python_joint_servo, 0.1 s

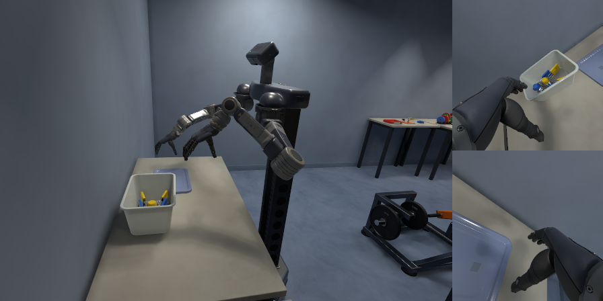R joints 51 71 -98 95 34 -69 62, 551 -246 128, -1 -12 -99, 99 -17 1, 96, tips 15 -13 123, 21 105 124, 4 107 125, -13 107 121, -28 105 102. L joints 81 74 -60 126 70 -94 34, 397 298 323, 0 0 -100, -100 -1 0, 96, tips 15 12 123, 21 -106 124, 4 -106 125, -13 -107 122, -28 -104 102. Torso joints 687. Base. Camera 500 1201 685, -21 -91 -35, -98 20 6
right.servo_j([0.898, 1.234, -1.712, 1.654, 0.585, -1.213, 1.084])
right.gripper.move(0.096)
right.move_thumb(0.015, -0.013, 0.123)
right.move_index(0.021, 0.105, 0.124)
right.move_middle(0.004, 0.107, 0.125)
right.move_ring(-0.013, 0.107, 0.121)
right.move_little(-0.028, 0.105, 0.102)
left.servo_j([1.418, 1.291, -1.040, 2.201, 1.229, -1.640, 0.599])
left.gripper.move(0.096)
left.move_thumb(0.015, 0.012, 0.123)
left.move_index(0.021, -0.106, 0.124)
left.move_middle(0.004, -0.106, 0.125)
left.move_ring(-0.013, -0.107, 0.122)
left.move_little(-0.028, -0.104, 0.102)
torso.move(0.687)
base.move(0.000, 0.000, 0.000)

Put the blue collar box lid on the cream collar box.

right.servo_j([1.039, 1.177, -1.816, 1.637, 0.542, -1.009, 0.985])
right.move_index(0.021, 0.106, 0.124)
right.move_ring(-0.013, 0.106, 0.121)
right.move_little(-0.028, 0.104, 0.102)
left.servo_j([1.414, 1.296, -1.036, 2.198, 1.233, -1.642, 0.600])
torso.move(0.685)
